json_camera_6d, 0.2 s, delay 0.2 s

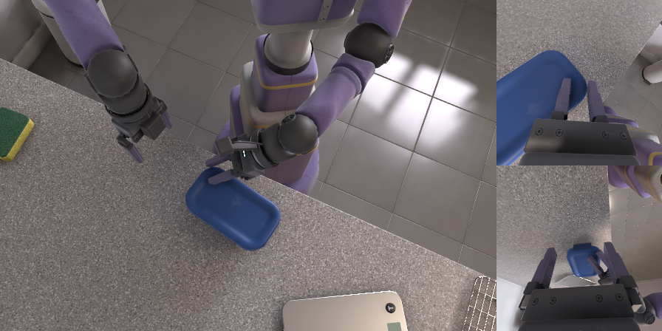R -165 -45 755, 10 44 89, 57 -76 31, 68. L -62 10 807, -80 34 49, -18 -92 34, 23. Camera 839, 4 -35 -93
{"right": {"position": [-0.165, -0.045, 0.755], "rotation": [-0.816, -0.474, 0.331, 0.569, -0.761, 0.313], "gripper": 0.068}, "left": {"position": [-0.062, 0.010, 0.807], "rotation": [-0.567, -0.183, -0.803, -0.184, -0.922, 0.340], "gripper": 0.023}}

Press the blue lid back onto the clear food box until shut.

{"right": {"position": [-0.166, -0.047, 0.756], "rotation": [-0.816, -0.474, 0.331, 0.568, -0.761, 0.313], "gripper": 0.068}, "left": {"position": [-0.062, 0.010, 0.807], "rotation": [-0.568, -0.183, -0.802, -0.183, -0.922, 0.340], "gripper": 0.023}}
